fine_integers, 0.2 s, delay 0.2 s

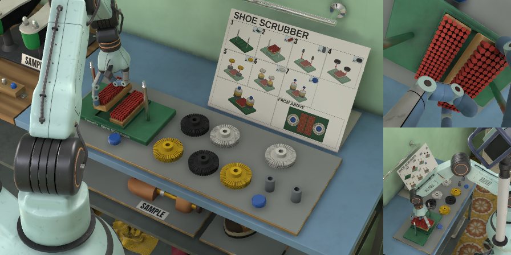R 418 314 106, -3 -14 -99, -18 97 -14, 107, tips 0 27 97, 67 38 147, -71 40 145. Base. Camera -464 -836 1274, 52 52 -68, 68 -73 -4
41768,31448,10639,2765,-30814,2176,10705,0,2662,9747,6654,3751,14651,-7109,3998,14509,0,0,0

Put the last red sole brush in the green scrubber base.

41837,31181,8782,2761,-30817,2150,9214,0,2644,9818,6234,3653,14744,-6743,3931,14625,-5,-1,0
